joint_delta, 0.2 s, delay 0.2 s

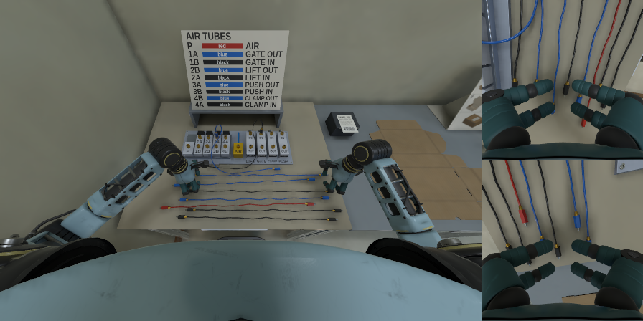R joints -10 39 2 113 44 -97 23, 369 -343 79, 2 9 -100, 99 -16 1, 21, tips 19 -19 109, 19 19 109, -19 19 109, -19 -19 109. L joints 9 42 -34 119 44 -92 54, 366 182 80, 3 -12 -99, -99 -16 0, 21, tips 19 19 109, 19 -19 109, -19 -19 109, -19 19 109. Torso joints 817. Base. Head 0 60. Camera 119 -1 680, 50 0 -87, 0 -100 0

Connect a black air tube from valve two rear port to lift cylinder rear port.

R465530458479458556417501t500501500i500500500m500500500r500500500 L514489421459429497447501t500500500i500500500m500499501r500500501 B500500500 E499500
